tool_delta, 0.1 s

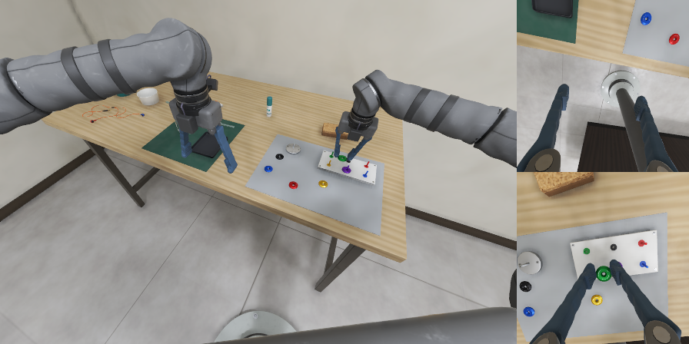R 301 491 520, 7 99 15, 92 0 -40, 27. L -129 373 375, 0 100 0, 92 0 -39, 124. Camera 562, 0 75 66, 100 0 0

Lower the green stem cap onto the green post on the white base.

R535472506500502500496 L500500500500500500500
